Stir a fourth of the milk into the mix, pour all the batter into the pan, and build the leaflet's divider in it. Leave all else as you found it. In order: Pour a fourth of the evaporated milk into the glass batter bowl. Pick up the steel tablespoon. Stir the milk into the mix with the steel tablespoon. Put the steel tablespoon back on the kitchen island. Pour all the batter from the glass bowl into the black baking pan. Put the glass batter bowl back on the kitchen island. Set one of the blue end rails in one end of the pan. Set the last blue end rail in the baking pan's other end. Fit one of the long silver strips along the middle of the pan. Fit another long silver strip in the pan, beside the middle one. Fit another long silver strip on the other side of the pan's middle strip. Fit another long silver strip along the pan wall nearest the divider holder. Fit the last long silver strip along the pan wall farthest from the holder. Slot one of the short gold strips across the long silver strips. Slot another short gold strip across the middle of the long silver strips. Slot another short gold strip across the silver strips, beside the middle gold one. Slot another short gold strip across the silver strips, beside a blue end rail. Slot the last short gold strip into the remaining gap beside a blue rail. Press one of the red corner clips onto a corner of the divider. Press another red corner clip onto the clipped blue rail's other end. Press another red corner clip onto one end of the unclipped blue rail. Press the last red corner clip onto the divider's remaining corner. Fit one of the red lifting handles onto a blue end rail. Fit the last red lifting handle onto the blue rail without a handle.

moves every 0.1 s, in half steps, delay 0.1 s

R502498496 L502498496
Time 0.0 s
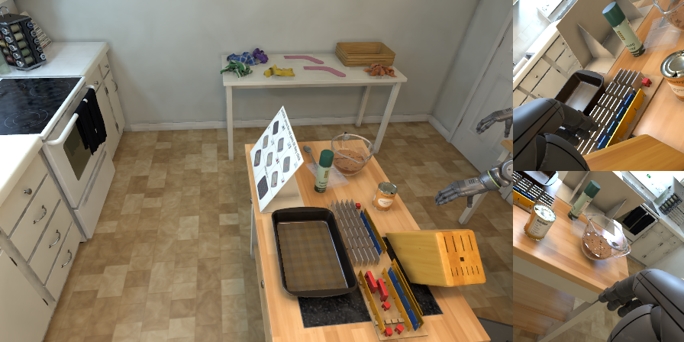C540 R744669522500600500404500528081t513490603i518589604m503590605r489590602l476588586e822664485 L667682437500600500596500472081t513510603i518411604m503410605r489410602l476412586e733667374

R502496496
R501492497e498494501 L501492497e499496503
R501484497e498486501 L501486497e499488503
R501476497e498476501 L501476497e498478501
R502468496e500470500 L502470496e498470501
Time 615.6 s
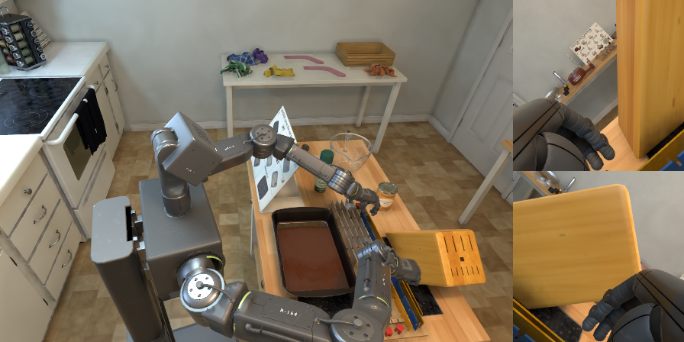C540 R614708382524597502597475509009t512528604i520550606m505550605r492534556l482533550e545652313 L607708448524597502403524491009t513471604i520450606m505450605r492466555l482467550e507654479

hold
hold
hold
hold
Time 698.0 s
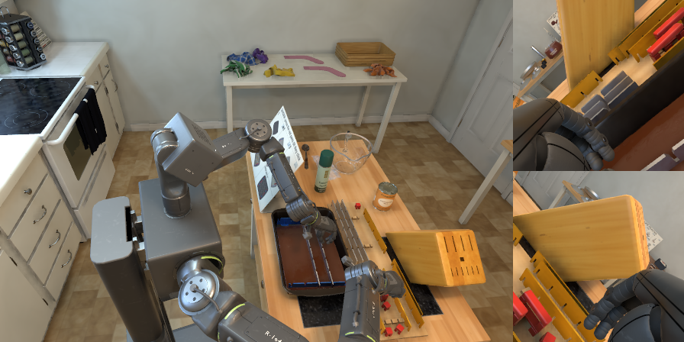C540 R594705370516599506592483534013t512527604i520552605m505552605r492533555l482533550e532648293 L567723430507600502401508488004t513468604i520452605m505451604r491467556l482467550e502652486

L602486570499502508500t500499500i499500500m500500501r500499500l500500501e511504485
L609496575499502508500t499507502i500498502r500500501l500500501e520520476
L609502575498504505500i500497502e526528468
L601512572498504505500
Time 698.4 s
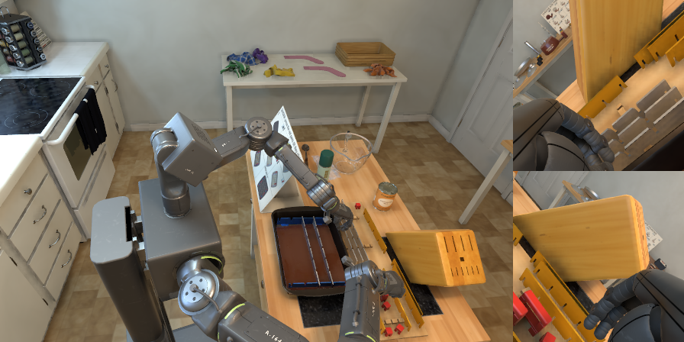C540 R594705370516599506592483534013t512527604i520552605m505552605r492533555l482533550e532648293 L583719440501600501401501489000t513465603i519452605m505453605r491466555l482467550e504650484

L578536555
L548556535
L522550519500500500500
L505530509
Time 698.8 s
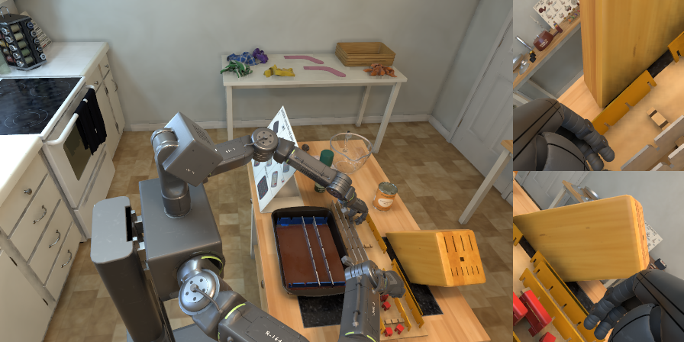C540 R594705370516599506592483534013t512527604i520552605m505552605r492533555l482533550e532648293 L598724450498600500400498491007t512470605i520451606m505451605r491467556l482467550e508658478

hold
L496502500
hold
hold
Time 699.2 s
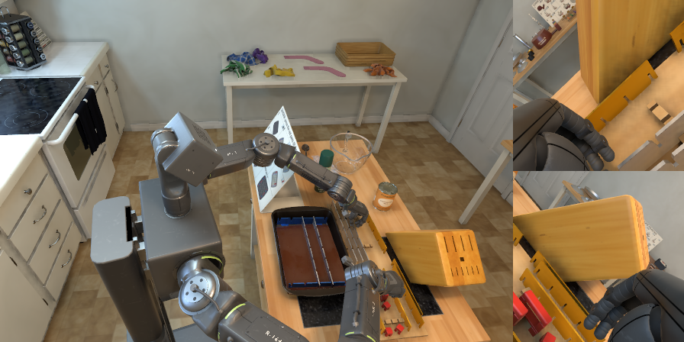C540 R594705370516599506592483534013t512527604i520552605m505552605r492533555l482533550e532648293 L599728451498600500400498491007t512470605i520451606m505451605r491467556l482467550e509661476

L498510499
L498520499501500498500
L498524499
L497522501
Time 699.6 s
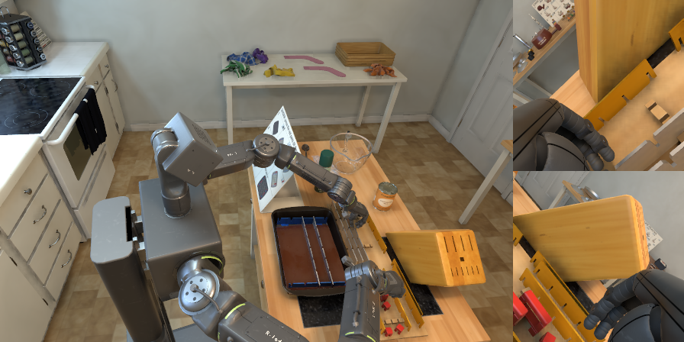C540 R594705370516599506592483534013t512527604i520552605m505552605r492533555l482533550e532648293 L599729451498600500400498490007t512470605i520451606m505451605r491467556l482467550e509662476

hold
hold
hold
hold
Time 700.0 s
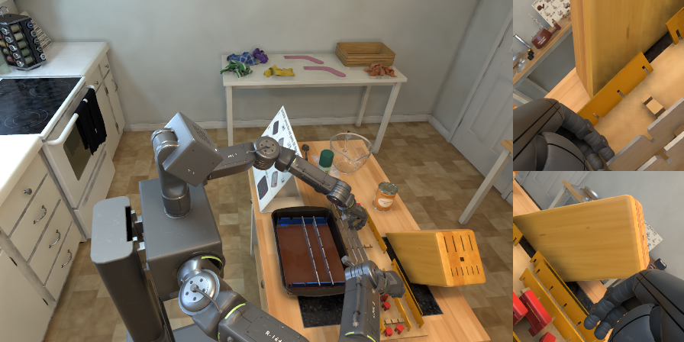C540 R594705370516599506592483534013t512527604i520552605m505552605r492533555l482533550e532648293 L599732451498600500400498491007t512470605i520451606m505451605r491467556l482467550e509664475

Lt500494500i500506500m500505500
hold
Li500507500m500505500
Lt501492497i499505498m500503498r500500499
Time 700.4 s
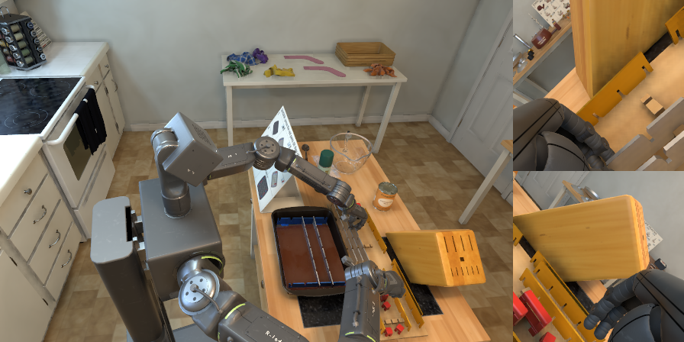C540 R594705370516599506592483534013t512527604i520552605m505552605r492533555l482533550e532648293 L599732451498600500400498491001t512468605i520454606m505454606r491467556l482467550e509664475

Lt503476488i497512494m499510493r500500498l500500498
Lt506463477i495518490m498516489r500500497l501500498
Lt507460472i495519488m498517488
L496498500t507460472i494521488m498518489r500500497l501500498
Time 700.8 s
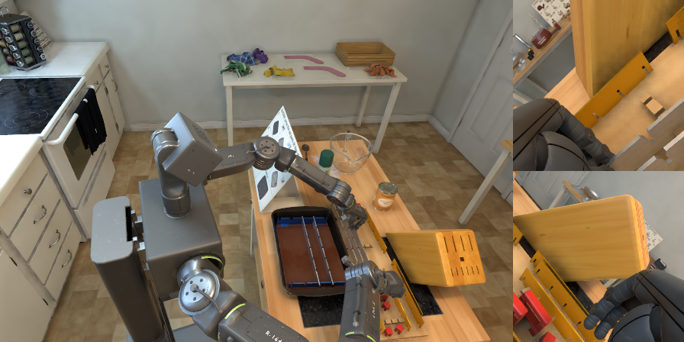C540 R594705370516599506592483534013t512527604i520552605m505552605r492533555l482533550e532648293 L599732451498600500400498490000t512466604i519457606m505456604r491467554l482467549e510664475

Lt507461473
Lr500500498l500500498
Lr500500498l500500498
hold
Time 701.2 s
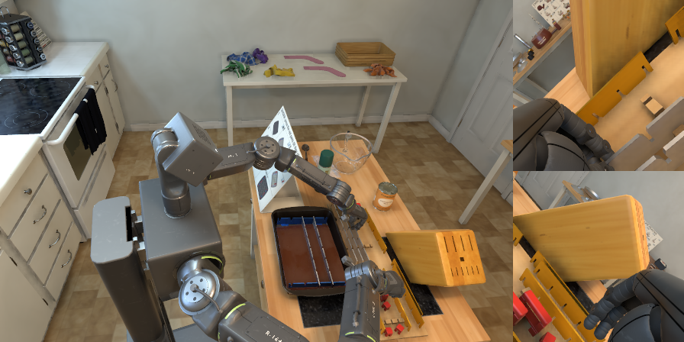C540 R594705370516599506592483534013t512527604i520552605m505552605r492533555l482533550e532648293 L599732451499600500400499490000t513465604i521456606m505456605r492467552l482467547e509664475

L496494500r500500498l500499498
L496474500
L496448500
L490418498r500499498l500499498e492454512
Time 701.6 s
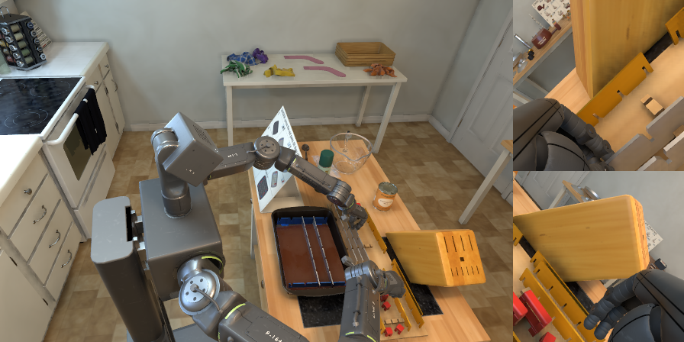C540 R594705370516599506592483534013t512527604i520552605m505552605r492533555l482533550e532648293 L599731451498600500400499490000t513465604i521456606m505456605r492467549l482466545e509663476

L476402494e487436518
L445420482501500498500
L410454466
L385482457500502496500m498519488r500499500
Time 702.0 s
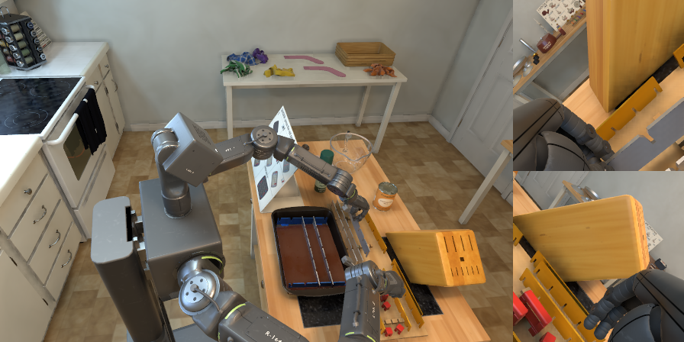C540 R594705370515599506592483534013t512527604i520552605m505552605r492533555l482533550e532648293 L596717449499600500400499490000t512465604i521457606m505456605r492466548l482465543e507653480

L376494453
L375498452499502497500e461472542
L375500452499502497500e468478532
L375500450r500499499e472484527
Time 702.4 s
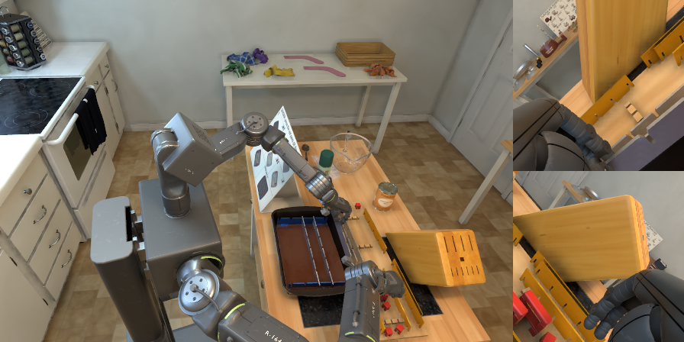C540 R594705370516599506592483534013t512527604i520552605m505552605r492533555l482533550e532648293 L577715442502600501400502491000t512465604i521457606m505456605r492465548l482465543e499647489

L375500450501502498500e480494520
L375500450501502498500e484494515
L378504454500502496500e492500507
L399526461e504516502
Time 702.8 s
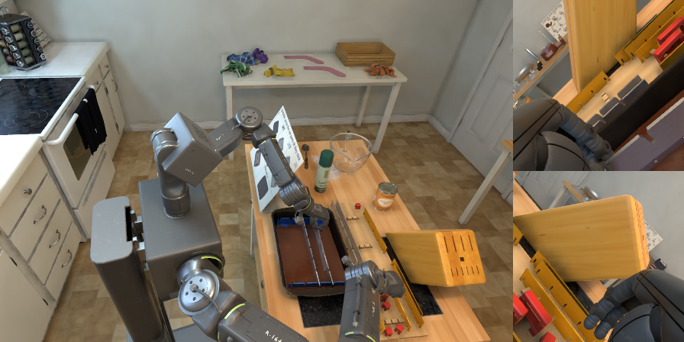C540 R594705370515599506592483534013t512527604i520552605m505552605r492533555l482533550e532648293 L556715433505600501400505492000t512465604i521457606m505456605r492464547l482465543e495644493

L427544472e512530497
L459542484e513528495
hold
hold
